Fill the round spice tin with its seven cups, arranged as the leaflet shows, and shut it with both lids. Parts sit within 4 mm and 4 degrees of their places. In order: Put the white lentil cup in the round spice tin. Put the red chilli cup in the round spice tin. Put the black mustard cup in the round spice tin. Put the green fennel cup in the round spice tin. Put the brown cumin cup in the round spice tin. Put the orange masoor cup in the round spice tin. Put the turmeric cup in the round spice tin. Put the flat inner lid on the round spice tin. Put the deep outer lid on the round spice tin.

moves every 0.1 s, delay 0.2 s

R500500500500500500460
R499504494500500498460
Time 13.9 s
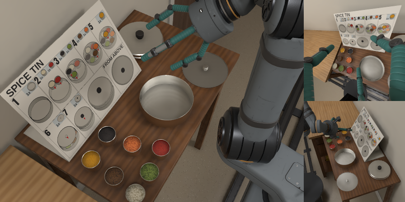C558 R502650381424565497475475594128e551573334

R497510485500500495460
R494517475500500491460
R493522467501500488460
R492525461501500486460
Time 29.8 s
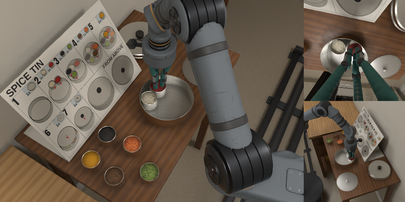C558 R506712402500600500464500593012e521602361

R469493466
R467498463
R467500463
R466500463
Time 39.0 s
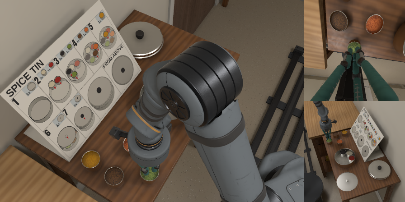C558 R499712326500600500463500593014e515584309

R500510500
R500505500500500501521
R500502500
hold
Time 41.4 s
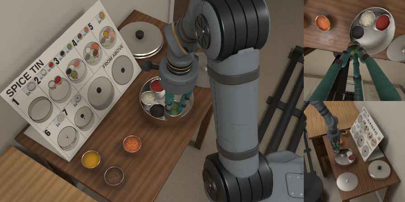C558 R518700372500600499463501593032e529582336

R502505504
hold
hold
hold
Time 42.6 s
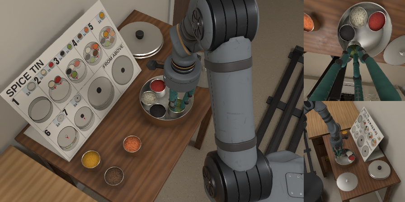C558 R521710378500600499463500593032e529589345

R499510498
R500505499
hold
hold
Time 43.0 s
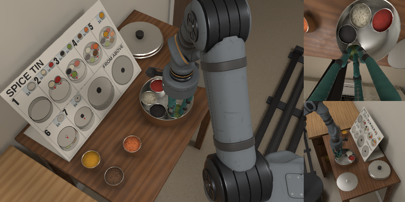C558 R520716377500600500464500593032e528593347

R500500501
R500500501500499500490
R500500500500499500490
R500500500500500500490
R500500500500501500490
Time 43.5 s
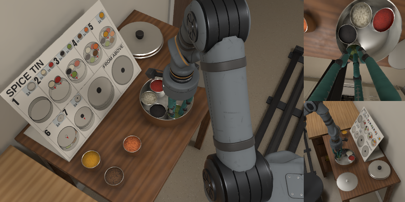C558 R520717377500600500464500593031e528593348

R500500500500500500490
R500500500500500500492
hold
hold
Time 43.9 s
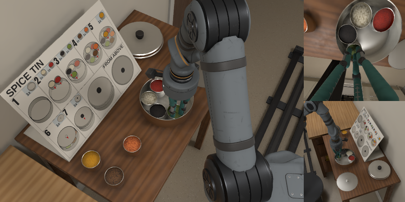C558 R520717377500600500464500593014e528593348

R500498500
R499488499
R495478495
R485477483
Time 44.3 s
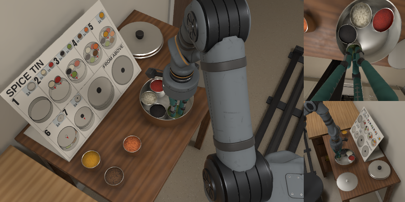C558 R520716377500600500464500593013e528593347

R473483470
R466491462
R463497459
R463500458
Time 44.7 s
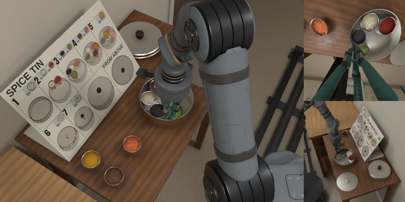C558 R512707368499600501464499593013e526587337

R463500458
R463500458
R463500458
R463501459
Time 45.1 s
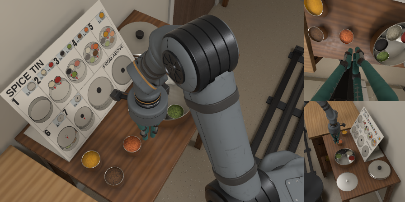C558 R496707349500600501464499593013e517586323

R464501460
R467503463
R473505468
R481507479
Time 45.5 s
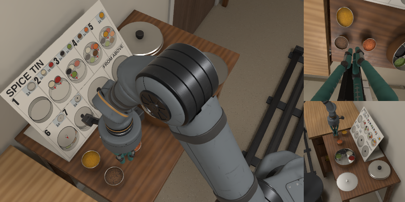C558 R481708331500600501464499593013e509587311

R489508489
R495505496
R499502499
hold
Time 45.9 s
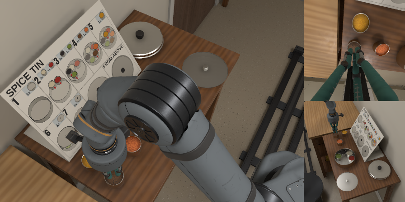C558 R473711323500600501464500593013e503589305

hold
hold
R501506500
R502513500
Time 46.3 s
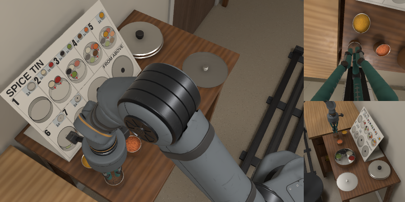C558 R473711323500600500464500593013e503590305

R501515500
R500514500500499499500
R500510500
R500506500500500500522
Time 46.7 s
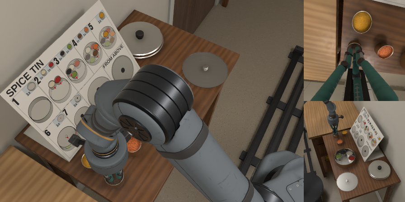C558 R474716323500600500464500593013e501592306

hold
hold
hold
hold
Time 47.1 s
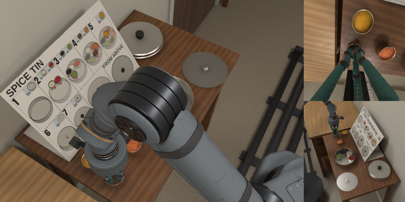C558 R474718323500600500464500593021e499594307

hold
R500499500
R500489500
R501476501
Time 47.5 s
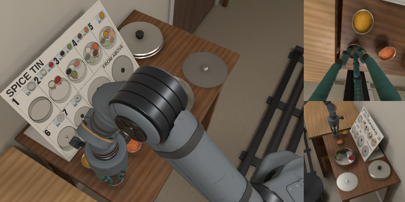C558 R474718323500600500464500593032e499594307

R503463504
R507458509
R517469523
R528484536
